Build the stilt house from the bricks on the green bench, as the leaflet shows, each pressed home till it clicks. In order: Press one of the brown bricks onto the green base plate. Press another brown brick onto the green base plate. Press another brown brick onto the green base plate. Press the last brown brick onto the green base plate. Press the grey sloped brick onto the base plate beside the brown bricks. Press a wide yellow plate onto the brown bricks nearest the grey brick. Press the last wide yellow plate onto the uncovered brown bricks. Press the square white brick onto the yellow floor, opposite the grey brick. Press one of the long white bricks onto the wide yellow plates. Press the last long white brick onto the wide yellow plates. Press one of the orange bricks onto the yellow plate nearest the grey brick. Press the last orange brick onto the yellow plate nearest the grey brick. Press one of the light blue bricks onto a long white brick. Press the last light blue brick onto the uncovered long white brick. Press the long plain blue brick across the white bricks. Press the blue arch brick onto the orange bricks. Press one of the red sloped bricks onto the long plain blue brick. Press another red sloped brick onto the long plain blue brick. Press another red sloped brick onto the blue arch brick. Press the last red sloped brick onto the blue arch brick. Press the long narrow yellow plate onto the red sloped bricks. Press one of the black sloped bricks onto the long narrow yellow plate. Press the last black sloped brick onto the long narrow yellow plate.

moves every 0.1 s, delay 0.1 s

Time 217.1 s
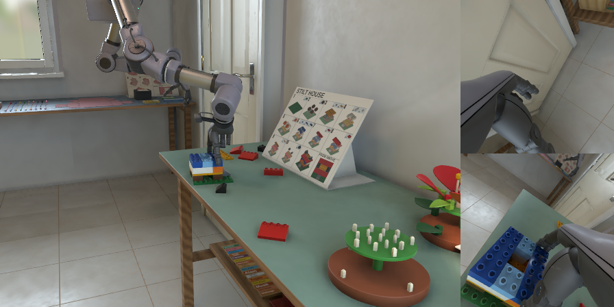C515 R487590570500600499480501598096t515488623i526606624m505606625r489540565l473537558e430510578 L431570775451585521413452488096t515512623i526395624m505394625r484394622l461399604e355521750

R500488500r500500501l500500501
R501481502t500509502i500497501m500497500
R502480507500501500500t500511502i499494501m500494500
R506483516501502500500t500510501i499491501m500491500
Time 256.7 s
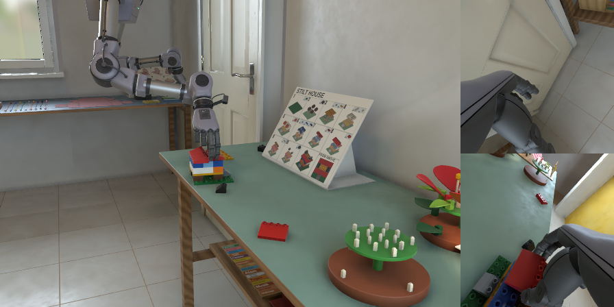C515 R485584561499600505522505403057t514511624i524583625m505583626r488543556l472540551e398522591 L431570775451585521413452488096t515512623i526395624m505394625r484394622l461399604e355521750

R500503500
R499504500
R499504501
Rt505542489m500480495
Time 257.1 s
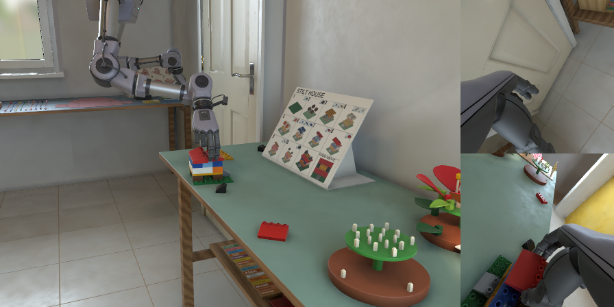C515 R485584561500600505522505403057t514510624i524582625m505583626r488543556l472540551e398522591 L431570775451585521413452488096t515512623i526395624m505394625r484394622l461399604e355521750

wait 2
R499502500
R500500500
R500497500
R500495500
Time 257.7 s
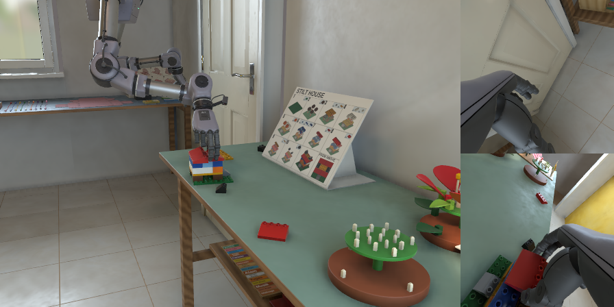C515 R485584561499600505522505403057t514510624i524582625m505583626r488543556l472540551e398522591 L431570775451585521413452488096t515512623i526395624m505394625r484394622l461399604e355521750

R500496500
Rt506542489
hold
hold
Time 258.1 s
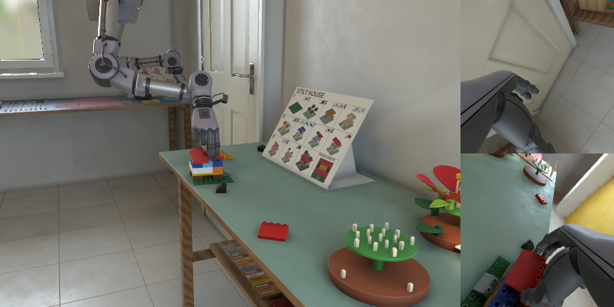C515 R485583561500600505522505403057t515510624i524583625m505583626r488543556l472540551e398522590 L431570775451585521413452488096t515512623i526395624m505394625r484394622l461399604e355521750

R502499500501502501500
R503500500501504501500
R501501500
R497502500
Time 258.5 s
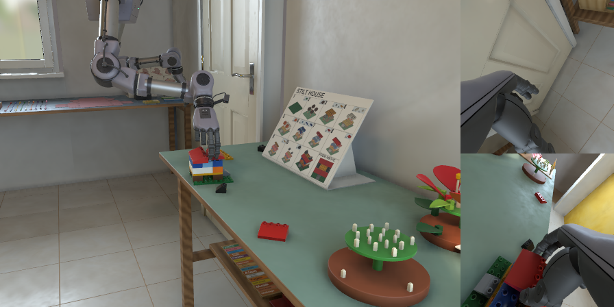C515 R485583561499600506518506402057t516510625i524583625m505583626r488543556l472540551e399522591 L431570775451585521413452488096t515512623i526395624m505394625r484394622l461399604e355521750

R496502500500501500500
R499502500
R500503500
R499504500
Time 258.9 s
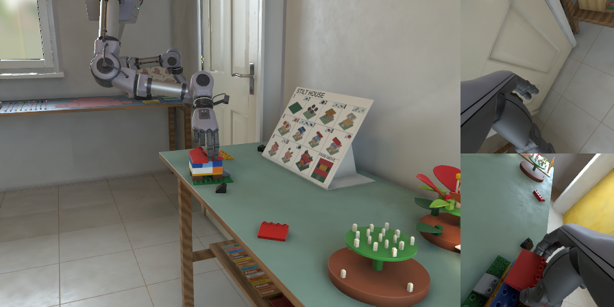C515 R485584561499600506517506402057t516510625i524583625m505583626r488543556l472540551e399522591 L431570775451585521413452488096t515512623i526395624m505394625r484394622l461399604e355521750

R499503500
R499503501
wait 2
R500502500
R500500500
R500497500
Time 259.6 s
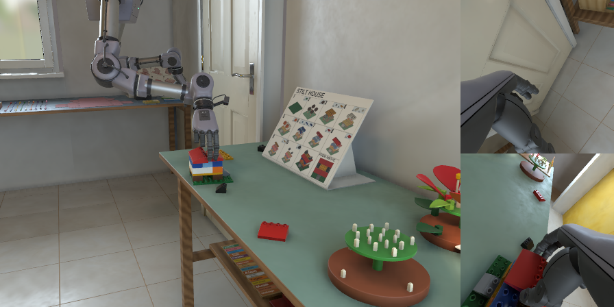C515 R484584561499600506517506402057t516510625i524582625m505583625r488543556l472540551e399522591 L431570775451585521413452488096t515512623i526395624m505394625r484394622l461399604e355521750

R500495500
R500495500
hold
hold
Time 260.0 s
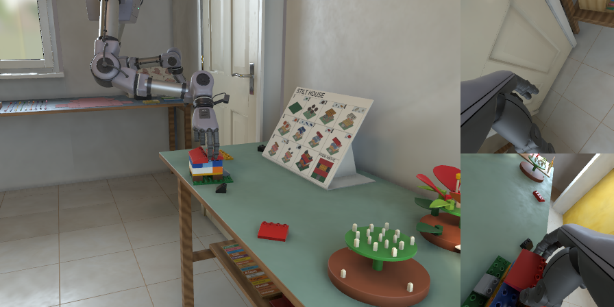C515 R484583561499600506517506402057t516510625i524583625m505583625r488543556l472540551e399522590 L431570775451585521413452488096t515512623i526395624m505394625r484394622l461399604e355521750

hold
R501500500500499499500
R502500500500498499500
R500501500
R498502500
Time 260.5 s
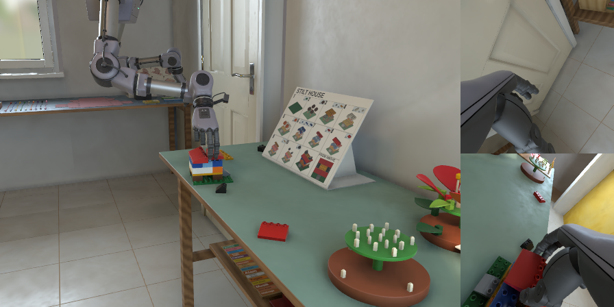C515 R485583561500600506519506402057t516510625i524583625m505583625r488543556l472540551e398522590 L431570775451585521413452488096t515512623i526395624m505394625r484394622l461399604e355521750

R498503500
R499502500t503542489i498478497
R499502500
R499503500
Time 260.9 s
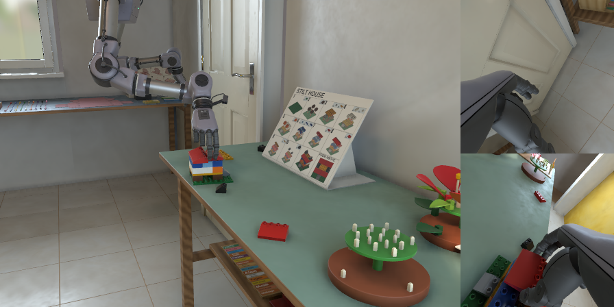C515 R484584561500600506519506402057t515510624i524583625m505583625r488543556l472540551e398522590 L431570775451585521413452488096t515512623i526395624m505394625r484394622l461399604e355521750

R499504500
R500504501
hold
hold
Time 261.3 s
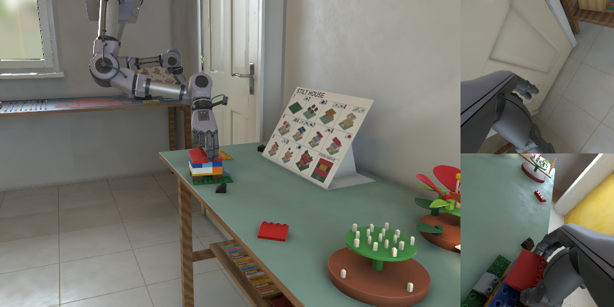C515 R484585561500600506519506402058t515510624i524583626m505583626r488543556l472540551e398522591 L431570775451585521413452488096t515512623i526395624m505394625r484394622l461399604e355521750

R500501500t503532494i499484498m500485497
R500500500t501511499i500494499m500495499
Rt500499500i500501500m500501500
hold
Ri500501500
Rt500501500m500501500
Rt500498500i500503500m500503500
Rt500494500i501507500m500507500r500499503l500499502
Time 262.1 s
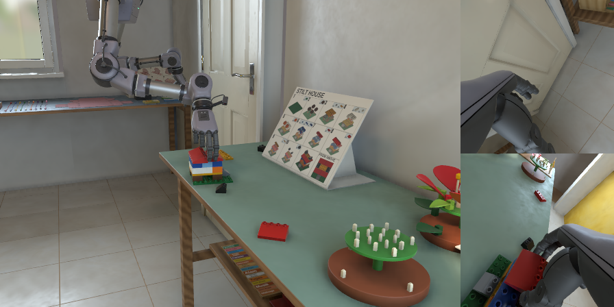C515 R484585561500600506519506402063t515508624i524585625m505585626r488543556l472540551e398522591 L431570775451585521413452488096t515512623i526395624m505394625r484394622l461399604e355521750

Rt501491500i501509500m500508500r500497506l501498505
R500494500t501495500i500505500m500504500r500497507l501497505
R500485500t500499500i500501500r500499506l500498505
R500482500500499501500t500502500i500498500m500498500r500500504l500499504
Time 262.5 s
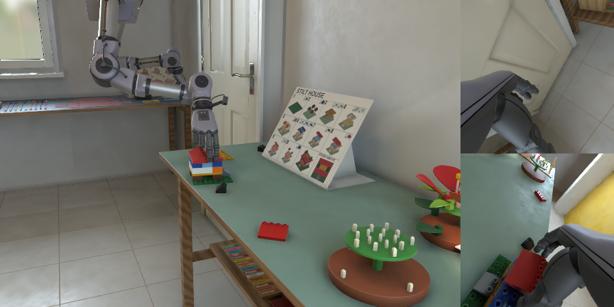C515 R484583562500600506519506402078t515500624i525593625m505593626r489540562l473538556e397521589 L431570775451585521413452488096t515512623i526395624m505394625r484394622l461399604e355521750

R500486501500497503500i500498500r500500503l500500503
R500492503500496506500
R500495505500496507500t500501500i500499500
R500496507500495507500
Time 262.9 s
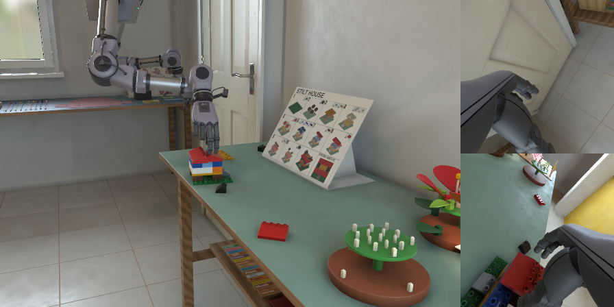C515 R484578562494600506523507403074t515502624i525591625m505591626r489540566l473537559e399521588 L431570775451585521413452488096t515512623i526395624m505394625r484394622l461399604e355521750

R499497508499494508500
R499498510499493511500
R499499512499492513500
R500500513498491513500
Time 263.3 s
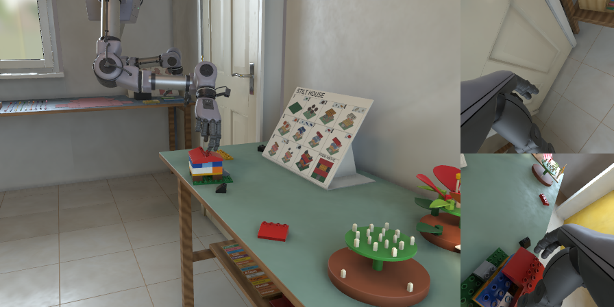C515 R483576566480598504531510405073t515502624i525591625m505591626r489540566l473537559e403523593 L431570775451585521413452488096t515512623i526395624m505394625r484394622l461399604e355521750

R499501512497491513500
R499502512498493511500
R499502509498495508500
R499504507499496505500
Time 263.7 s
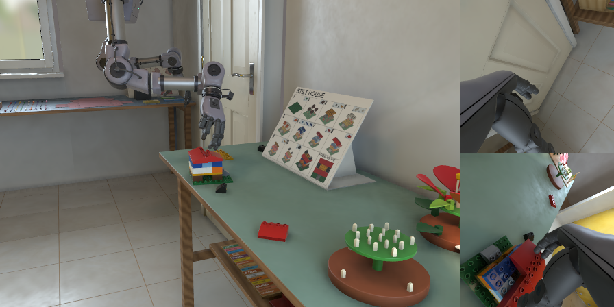C515 R482577571463593498539514409073t515502624i525591625m505591626r489540566l473537559e409526601 L431570775451585521413452488096t515512623i526395624m505394625r484394622l461399604e355521750

R499508504499497504500
R500509502
R500507501
R498507500
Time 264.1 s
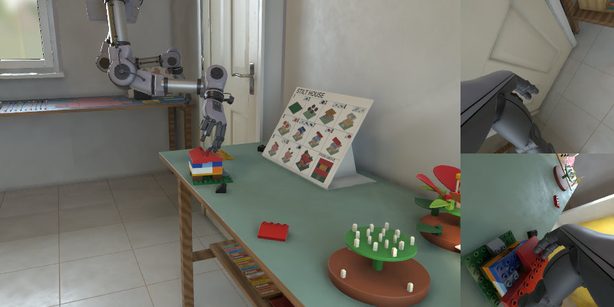C515 R482580572459591496542515410073t515502624i525591625m505591626r489540566l473537559e410526604 L431570775451585521413452488096t515512623i526395624m505394625r484394622l461399604e355521750

R496510501
R494514502
R492517504
R490519505502500502500m500501500
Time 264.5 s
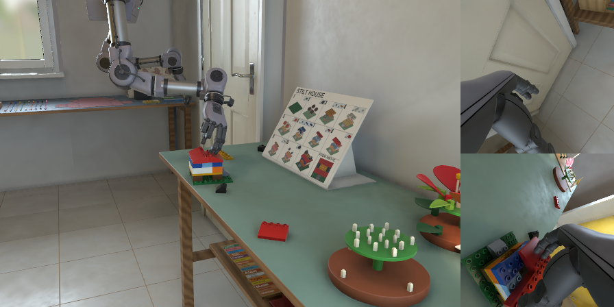C515 R482581572460592494542512410072t515502624i524589625m505590625r489540566l473537559e409527605 L431570775451585520413453488096t515512623i526395624m505394625r484394622l461399604e355521750

R490519505i500502501
R489519505m500502500
Ri500503501
R490515504i500504501m500503500
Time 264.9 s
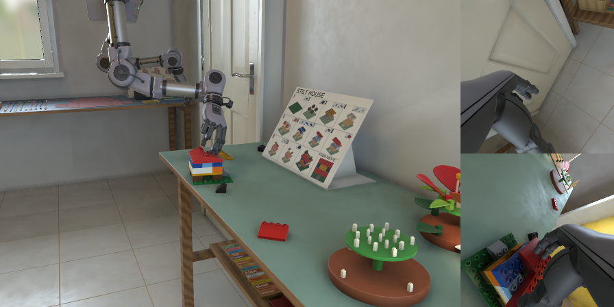C515 R482582572463592491543508410072t515503624i524589625m505590625r489540566l473537559e408527606 L432570775451585520413453488096t515512623i526395624m505394625r484394622l461399604e355521750

R492508502
R495501501
R498492499i500502500m500500501
R500489498m500499500
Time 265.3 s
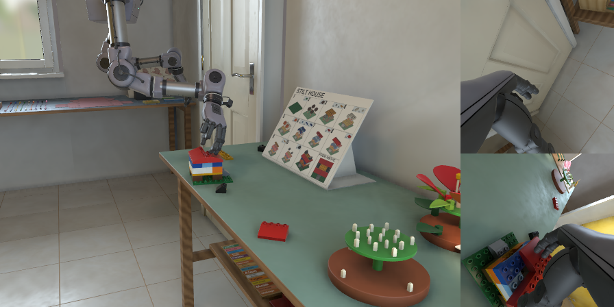C515 R482581573460592493543512410075t515503624i525593626m505592625r489540566l473537559e408527604 L431570775451585521413452488096t515512623i526395624m505394625r484394622l461399604e355521750

R502491498i500499500
Ri500498500
hold
hold
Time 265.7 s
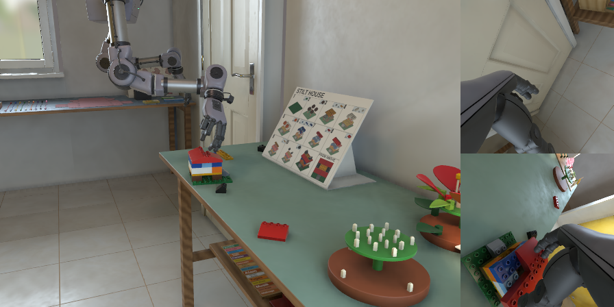C515 R482578572459591495542514411074t515503624i525591626m505591625r489540566l473537559e409526603 L431570775451585521413452488096t515512623i526395624m505394625r484394622l461399604e355521750

R500493499500499500500
R500487496500498499500t500499500i500501500m500501500
R500487489501495497500
R500493481501493496500t500499500m500501500
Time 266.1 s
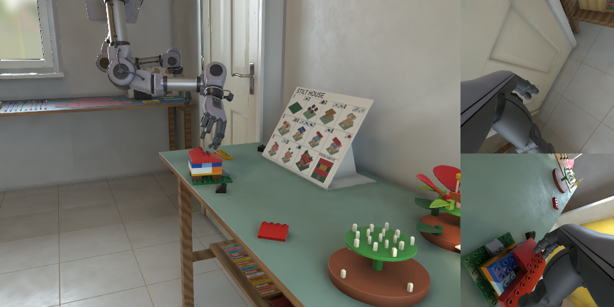C515 R482575571460591495544514411074t515502624i525591626m505591625r489540566l473537559e407525600 L431570775451585521413452488096t515512623i526395624m505394625r484394622l461399604e355521750

R501499472501490495500
R501505469502487493500
R501509468503485492500
R500510469503485492500
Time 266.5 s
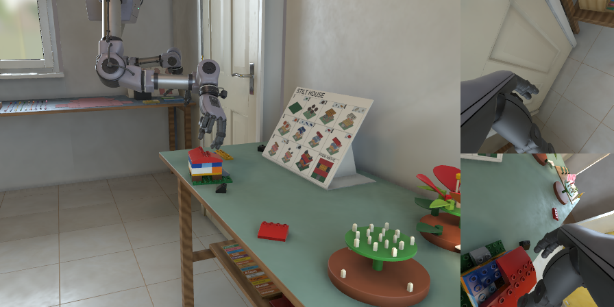C515 R482575559469595491560512420075t515502624i525592626m505592625r489540566l473537559e399519585 L431570775451585520413452488096t515512623i526395624m505394625r484394622l461399604e355521750

R500511470504484491500
R501512471504484491500
R500513471505484492500
R501513471505484492500
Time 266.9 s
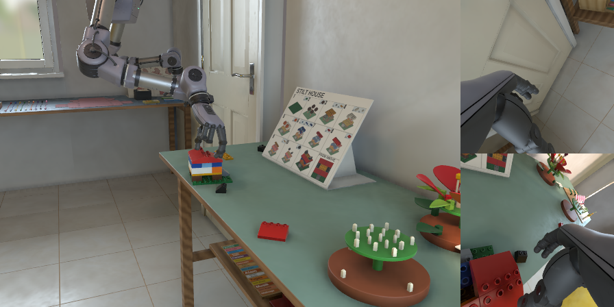C515 R483580547483598490577507437075t515502624i525592626m505592625r489540566l473537559e392508570 L431570775451585520413452488096t515512623i526395624m505394625r484394622l461399604e355521750

R501513469505484492500
R500513468506484493500
R500513467506485494500
R501513468505487495500
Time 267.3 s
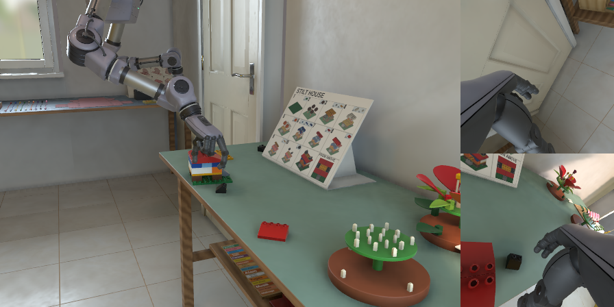C515 R483586534494600495591503458075t515502624i525592626m505592625r489540566l473537559e392501562 L431570775451585520413452488096t515512623i526395624m505394625r484394622l461399604e355521750

R502511473504491496500
R502508480503494497500
R501504489
R500501496
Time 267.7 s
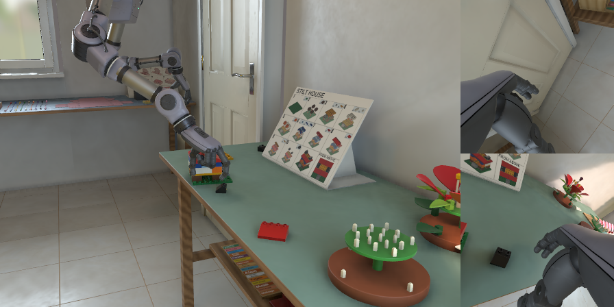C515 R484590524500600500595500469075t515502624i525592626m505592625r489540566l473537559e397500561 L431570775451585521413452488096t515512623i526395624m505394625r484394622l461399604e355521750

R499501500
hold
hold
hold
B501497500
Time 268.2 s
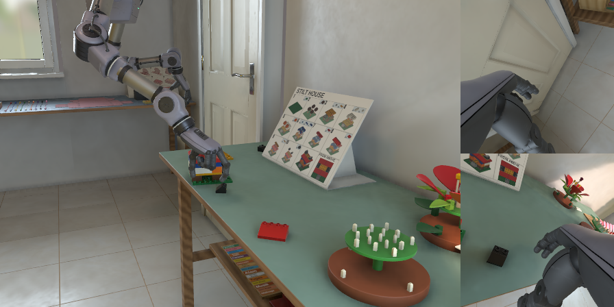C515 R484590523500600500595500469075t515502624i525592626m505592625r489540566l473537559e397500561 L431570775451585521413452488096t515512623i526395624m505394625r484394622l461399604e355521750

B504490500
B509479500
B513467500
B517457500
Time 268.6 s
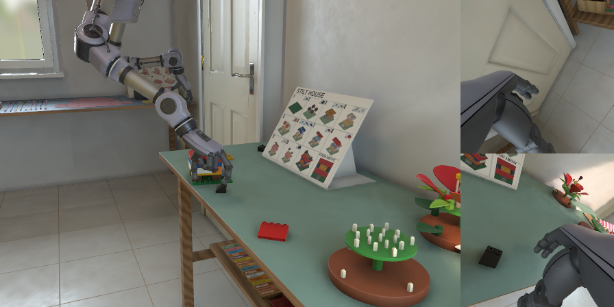C515 R487590516500600500595500469075t515502624i525592626m505592625r489540566l473537559e402500553 L435570768451585521413452488096t515512623i526395624m505394625r484394622l461399604e359521742

B520450500
B523444500
B524440500
B524438500
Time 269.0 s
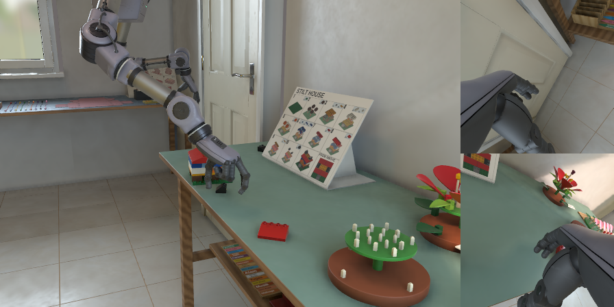C515 R499590494500600500595500469075t515502624i525592626m505592625r489540566l473537559e413500531 L447570746451585520413453488096t515512623i526395624m505394625r484394622l461399604e371521720

B524439500
B523442500
B521449499
B518455499
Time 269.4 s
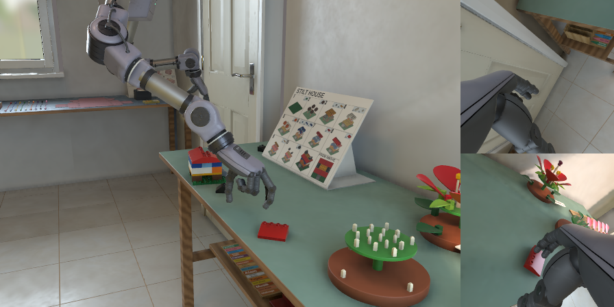C515 R512590470500600500595500469075t515502624i525592626m505592625r489540566l473537559e426500508 L459570722451585521413452488096t515512623i526395624m505394625r484394622l461399604e383521697

B514464500
B510474500
B506486500
hold
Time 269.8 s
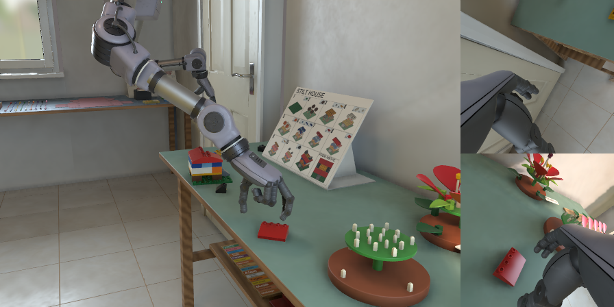C515 R518590458500600500595500469075t515502624i525592626m505592625r489540566l473537559e432500496 L466570710451585521413452488096t515512623i526395624m505394625r484394622l461399604e389521685

hold
hold
hold
hold
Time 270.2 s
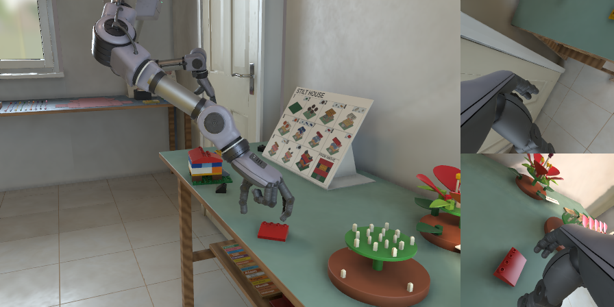C515 R517590459500600500595500469075t515502624i525592626m505592625r489540566l473537559e431500497 L465570711451585521413452488096t515512623i526395624m505394625r484394622l461399604e389521686

hold
hold
R505504505
R509508511500500501500
R514512517501500503500
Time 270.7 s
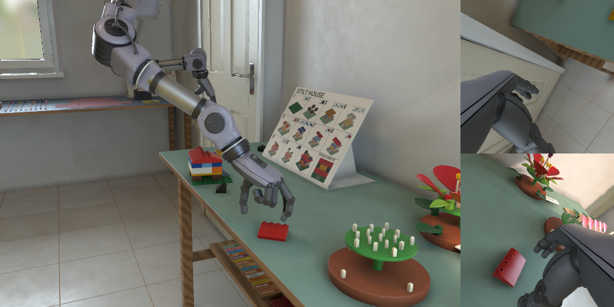C515 R519591460500600500595500469075t515502624i525592626m505592625r489540566l473537559e433502499 L465570711451585521413452488096t515512623i526395624m505394625r484394622l461399604e389521685

R516515518501500504500
R513517513
R508518508500500501500
R503518504
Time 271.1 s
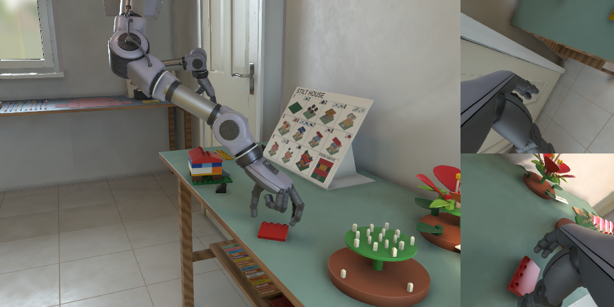C515 R524598466496600501595504469075t515502624i525592626m505592625r489540566l473537559e441509506 L465570711451585521413452488096t515512623i526395624m505394625r484394622l461399604e389521685

R501516502
R500510500
hold
hold
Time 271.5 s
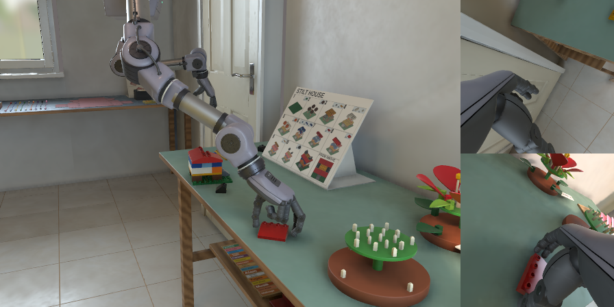C515 R525603467496600501595505469075t515502624i525592626m505592625r489540566l473537559e445511509 L465570711451585521413452488096t515512623i526395624m505394625r484394622l461399604e389521685

hold
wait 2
R499500500t500503500i500498500m500496500
Rt500505500i500497500m500495500
Ri500497500m500495500
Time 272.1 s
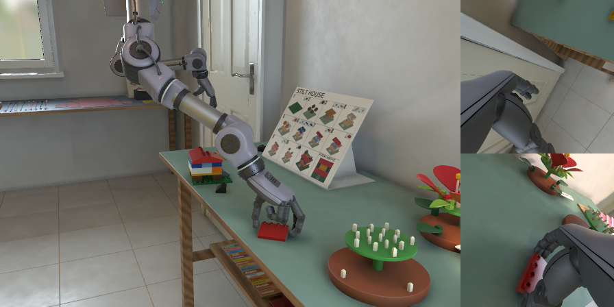C515 R525603467496600501595505469070t515504624i524590626m505589625r489540566l473537559e444511509 L465570711451585521413452488096t515512623i526395624m505394625r484394622l461399604e389521685

Rt500505500i500496500m500495500
Rt500504500m500495500
Rt500504500i500496500m500495500
Rt500499500i500496500m500500501
Ri500496500m500501500
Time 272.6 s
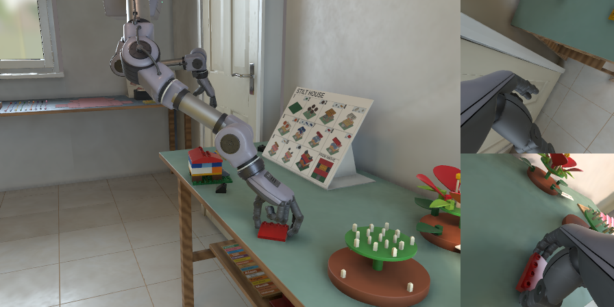C515 R525603467496600501595505469062t515508624i524585626m505584626r489540566l473537559e444511509 L465570711451585521413452488096t515512623i526395624m505394625r484394622l461399604e389521685

Ri500496500
Rt500509500i500498500m500496499
R499500501t501525497i499491499m500488498r500500498l500501498
Rt503539492i499484498m500482496r500500497l500500497
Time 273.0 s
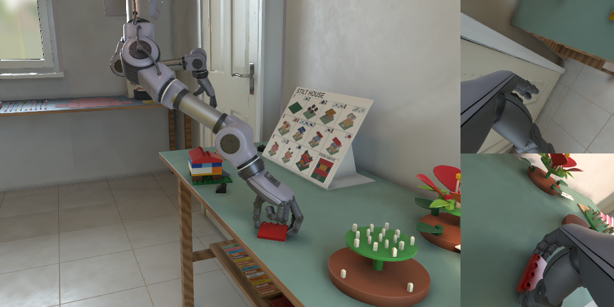C515 R525603467496600501595505469059t515509624i524583626m505584625r489540565l473538559e444511509 L465570711451585521413452488096t515512623i526395624m505394625r484394622l461399604e389521685

Rt503540490i498480497m500480495
Rt504541489i498478496m500477494r500500497l500500498
Rr500500497l500500498
Rl500500498
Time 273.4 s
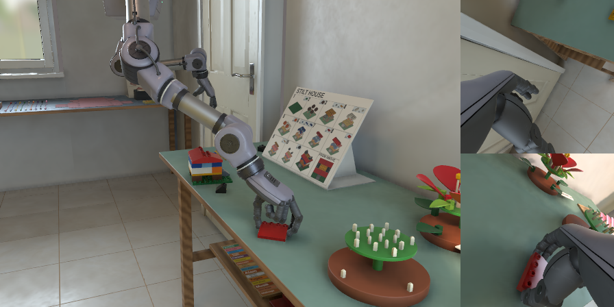C515 R524603467496600501595505469057t514511624i524583625m505583625r489540561l473538555e444511509 L465570711451585521413452488096t515512623i526395624m505394625r484394622l461399604e389521685

R500496500r500500497l500500498
R500488500
R499483502500498501500r500501497l500501498
R497482507500495501500
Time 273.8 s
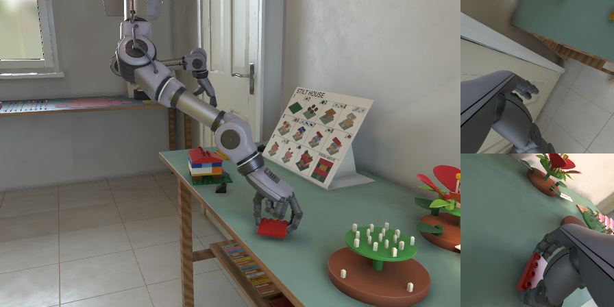C515 R524599467495600501595505470057t514511624i524583625m505583625r488540558l473538553e440510506 L465570711451585521413452488096t515512623i526395624m505394625r484394622l461399604e389521685

R494485516501491501500
R492487524501488501500r500501499l500501499
R491489528501485501500
R490490530500482502500
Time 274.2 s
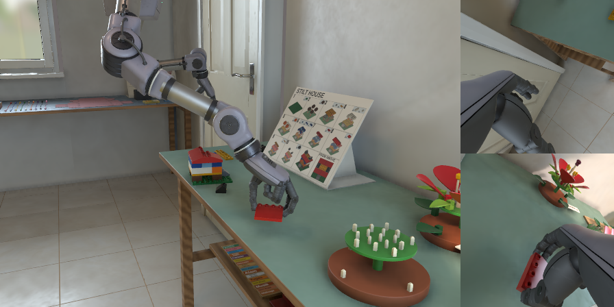C515 R521593477493600501599507487057t514511624i524583625m505583625r488542556l472539552e432505502 L465570711451585521413452488096t515512623i526395624m505394625r484394622l461399604e389521685

R490491529500480502500
R491492528501480502500
R492493526501481502500
R492494525500480502500
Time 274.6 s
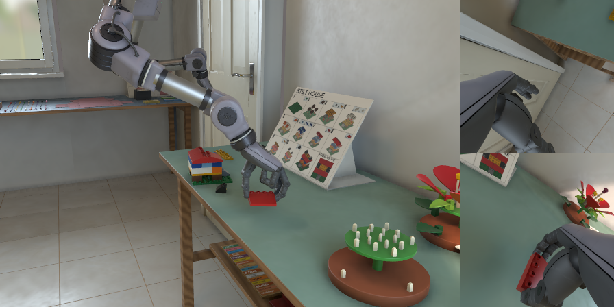C515 R518590489491600498598510515057t514511624i524583625m505583625r488542556l472539552e428502498 L465570711451585521413452488096t515512623i526395624m505394625r484394622l461399604e389521685

R492494524500480502500
R492494523500480502500
R492494523500481502500
R493494523499481502500
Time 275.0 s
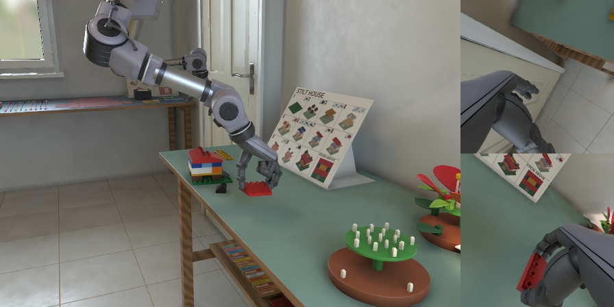C515 R514587499489599494590512543057t514511624i524583625m505583625r488542556l472539552e427499497 L465570711451585521413452488096t515512623i526395624m505394625r484394622l461399604e389521685

R493494522499481502500
R493494522499480502500
R493494522499481502500t506541489r500501499l500501499
R493494523499481502500
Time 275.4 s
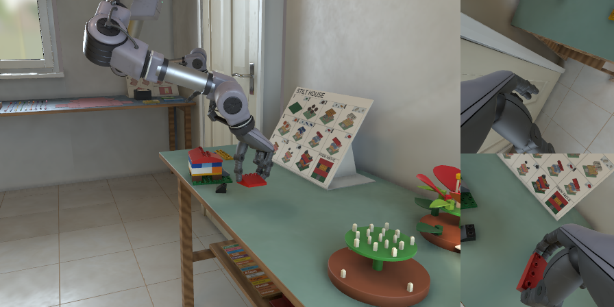C515 R512585508489599489574516566057t515510624i524583625m505583625r488542556l472540551e427500497 L465570711451585521413452488096t515512623i526395624m505394625r484394622l461399604e389521685

R492495523499481502500
R492495522499481501500
R492494522499481501500
R492494522499481501500
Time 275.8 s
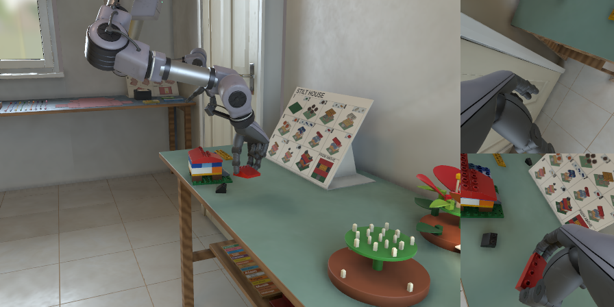C515 R508582518491598484552518584057t517510624i524583625m505582625r488543555l472540551e427503500 L465570711451585521413452488096t515512623i526395624m505394625r484394622l461399604e389521685

R492494523499481502500
R492494524498481501500t503541489
R492494525498481501500
R490494526498481501500
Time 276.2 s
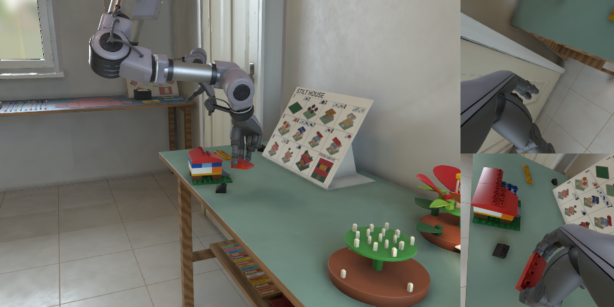C515 R505580528495598479525522594057t516510624i524583625m505582625r488543555l472540551e426509506 L465570711451585521413452488096t515512623i526395624m505394625r484394622l461399604e389521685

R490493527498481501500
R489493529498480500500
R490492530499482500500
R490492529499484501500
